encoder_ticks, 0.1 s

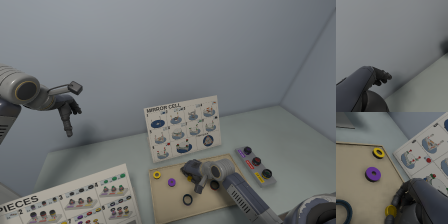R joints 93 28 -104 97 41 -55 -25, 435 -209 11, 0 0 -100, 85 53 0, 10, tips 18 28 106, 18 63 108, 7 44 68, -10 41 60, -21 40 55. L joints 39 77 -52 92 51 -98 34, 568 211 364, 0 0 -100, -100 0 0, 96, tips 15 12 123, 21 -106 124, 4 -106 125, -13 -107 122, -28 -104 102. Torso joints 684. Base. Camera 117 -20 716, 76 -19 -63, -24 -97 0
3109,2367,868,3153,2518,1419,1769,10,18,28,106,18,63,108,7,44,68,-10,41,60,-21,40,55,2488,2928,1456,3097,2623,930,2436,96,15,12,123,21,-106,124,4,-106,125,-13,-107,122,-28,-104,102,684,0,0,2048

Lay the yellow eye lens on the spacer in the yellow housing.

3106,2368,872,3157,2518,1414,1772,7,17,29,105,19,59,107,7,44,69,-10,41,60,-21,40,55,2487,2928,1456,3097,2623,930,2436,96,15,12,123,21,-106,124,4,-106,125,-13,-107,122,-28,-104,102,684,0,0,2048
